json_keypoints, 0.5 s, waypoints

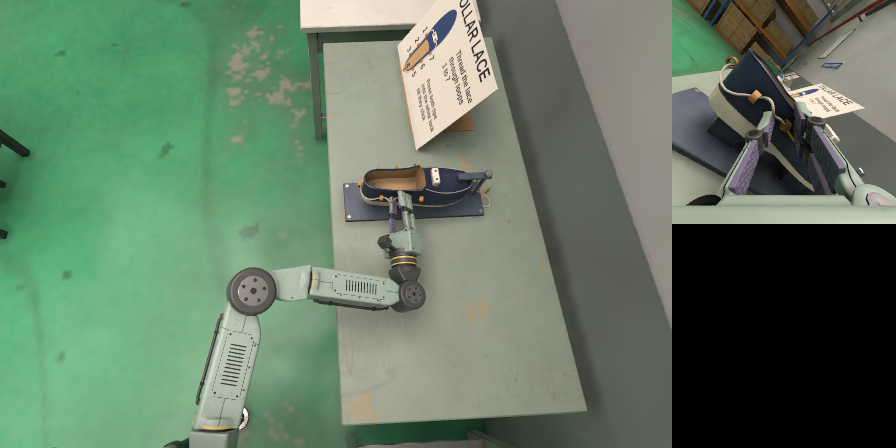R 945 119 120, 73 68 0, 48 -51 71, 25. Base. Camera 532 -35 1024, 27 24 -93, 67 -74 0
{"arm": {"points": [857.5, 37.3, 120.2, 934.2, 130.9, 104.0, 955.9, 107.7, 136.3]}, "base": [0.0, 0.0, 0.000]}

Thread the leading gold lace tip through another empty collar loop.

{"arm": {"points": [863.8, 30.2, 112.9, 934.5, 130.3, 104.2, 968.4, 94.2, 121.2]}, "base": [0.0, 0.2, 0.000]}
